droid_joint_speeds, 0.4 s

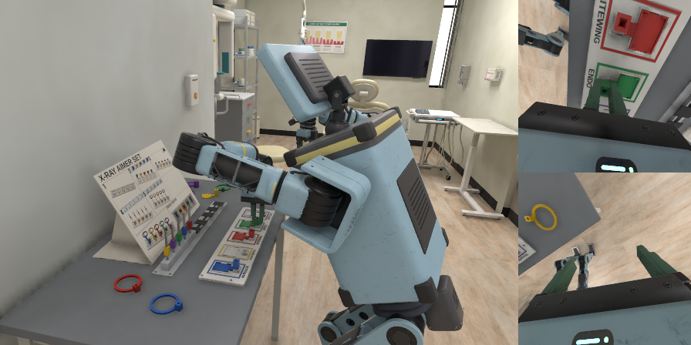R joints 140 80 -93 122 104 -103 43, 384 -389 172, 0 1 -100, 1 -100 -1, 110. L joints 133 16 -109 119 -84 71 29, 367 24 36, -1 1 -100, 94 33 0, 15. Torso joints 390. Base. Camera -206 967 605, 49 -81 -33, -85 -53 3

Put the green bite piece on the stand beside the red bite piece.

[0.00, 0.00, 0.00, 0.00, 0.00, 0.00, 0.00, 0.00, 0.00, 0.00, 0.00, 0.00, 0.00, 0.00, 0.00, 0.70, 0.000, 0.000, 0.000, 0.000]
